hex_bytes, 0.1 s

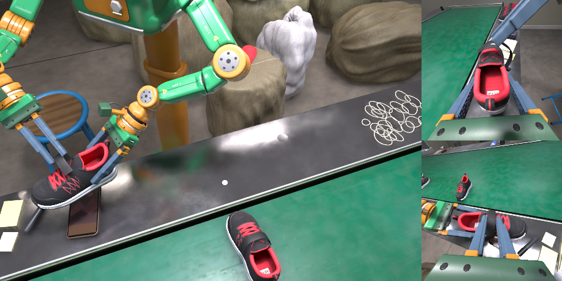R -342 622 442, 58 62 -53, -79 27 -55, 20. L -287 694 455, -68 56 -47, -57 0 82, 66. Camera 839, 0 79 61, 100 -1 0

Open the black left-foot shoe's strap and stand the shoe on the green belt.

7A98047A07EF86380ACA08008008008008008004E3
